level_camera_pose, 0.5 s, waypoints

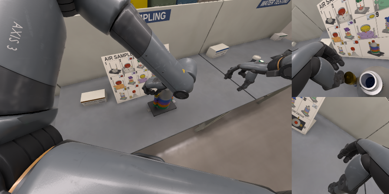R 438 344 339, 1 100 1, -18 -1 98, 65, tips 17 6 123, 27 88 125, 6 88 125, -13 41 67. L 43 409 320, -2 100 0, 91 2 -42, 13, tips 16 -43 117, 26 -72 124, 6 -72 124, -13 -40 66. Base. Camera 585, 1 81 58, 100 -1 0
R609586335501600501482499598065t500500500i500500500m500500500r500500500 L511602330498600500591502458013t500500500i500500500m500500500r500500500 B500500500

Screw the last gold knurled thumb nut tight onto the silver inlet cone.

R610586335500600501482499598066r500500499 L516603331500600500591500458025t501516507i500505500m500505500
